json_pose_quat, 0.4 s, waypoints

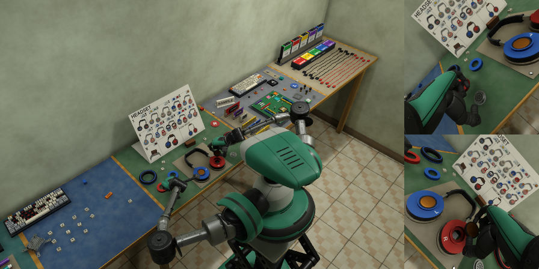R 486 -122 68, 3 -1 -100, 97 25 2, 21, tips 17 22 107, 17 71 107, 7 45 62, -10 43 56, -22 42 51. L 473 197 32, 1 -1 -100, -97 26 -2, 29, tips 16 -16 107, 16 -77 108, 6 -43 74, -10 -40 66, -21 -39 60. Base. Camera -373 787 1426, 53 -49 -70, -68 -73 0
{"right": {"position": [0.486, -0.122, 0.068], "rotation": [0.013, 0.613, 0.790, 0.005], "gripper": 0.021, "thumb": [0.017, 0.022, 0.107], "index": [0.017, 0.071, 0.107], "middle": [0.007, 0.045, 0.062], "ring": [-0.010, 0.043, 0.056], "little": [-0.022, 0.042, 0.051]}, "left": {"position": [0.473, 0.197, 0.032], "rotation": [0.003, -0.608, 0.794, -0.008], "gripper": 0.029, "thumb": [0.016, -0.016, 0.107], "index": [0.016, -0.077, 0.108], "middle": [0.006, -0.043, 0.074], "ring": [-0.010, -0.040, 0.066], "little": [-0.021, -0.039, 0.060]}, "base": [0.000, 0.000, 0.000]}

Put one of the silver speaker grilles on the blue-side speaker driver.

{"right": {"rotation": [0.013, 0.613, 0.790, 0.006], "gripper": 0.007, "thumb": [0.017, 0.028, 0.105], "index": [0.018, 0.065, 0.105], "middle": [0.007, 0.045, 0.063]}, "left": {"position": [0.474, 0.202, 0.029], "gripper": 0.028, "ring": [-0.010, -0.041, 0.066]}}
